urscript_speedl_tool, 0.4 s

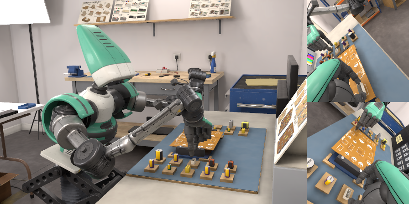R 120 367 987, 1 100 3, 36 -3 93, 21, tips 15 21 124, 15 72 125, 6 43 74, -10 40 66, -21 39 60. L 134 367 1275, 0 100 -3, 35 3 94, 10, tips 15 -30 124, 15 -64 125, 6 -45 63, -10 -43 56, -22 -42 51. Base. Camera 1282, -1 20 98, 100 3 0

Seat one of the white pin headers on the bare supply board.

speedl(in_tool([0.000, 0.000, 0.000, 0.00, 0.00, 0.00]), a=5) # right
rq_move(199) # right
set_thumb([0.000, 0.000, 0.000]) # right
set_index([0.000, 0.000, 0.000]) # right
set_middle([0.000, 0.000, 0.000]) # right
set_ring([0.000, 0.000, 0.000]) # right
set_little([0.000, 0.000, 0.000]) # right
speedl(in_tool([-0.001, 0.002, 0.016, 0.00, 0.00, 0.00]), a=5) # left
rq_move(255) # left
set_thumb([0.000, 0.000, 0.000]) # left
set_index([0.000, 0.000, 0.000]) # left
set_middle([0.000, 0.000, 0.000]) # left
set_ring([0.000, 0.000, 0.000]) # left
set_little([0.000, 0.000, 0.000]) # left
set_base([0.000, 0.000, 0.000])
